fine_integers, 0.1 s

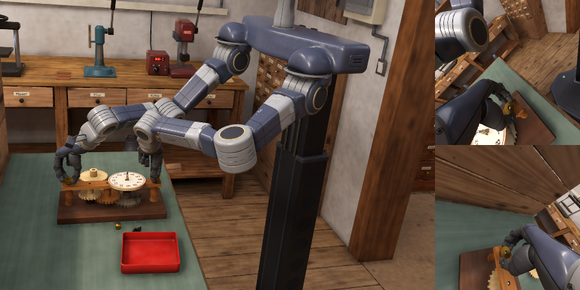R 656 -105 121, 0 -1 -100, 62 -79 1, 21, tips 15 30 124, 24 66 126, 6 66 125, -10 40 64, -21 39 58. L 405 -53 120, 0 -1 -100, 40 92 -1, 22, tips 15 -29 124, 24 -66 125, 6 -66 125, -10 -40 64, -21 -39 58. Base. Camera 870 1187 777, -44 -81 -38, -89 45 9
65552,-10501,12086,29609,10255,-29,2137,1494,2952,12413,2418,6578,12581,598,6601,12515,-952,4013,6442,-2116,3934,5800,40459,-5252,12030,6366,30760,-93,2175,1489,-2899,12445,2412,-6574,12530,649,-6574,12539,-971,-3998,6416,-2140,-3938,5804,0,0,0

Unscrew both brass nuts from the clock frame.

65628,-10550,12048,28878,12170,-37,637,1596,4157,12050,2216,5606,12325,574,5905,12277,-952,4012,6154,-2041,4032,5563,40419,-5194,12070,4339,31089,-43,600,1589,-4099,12140,2323,-5935,12383,643,-5955,12314,-971,-3996,6127,-2030,-4024,5558,0,10,1
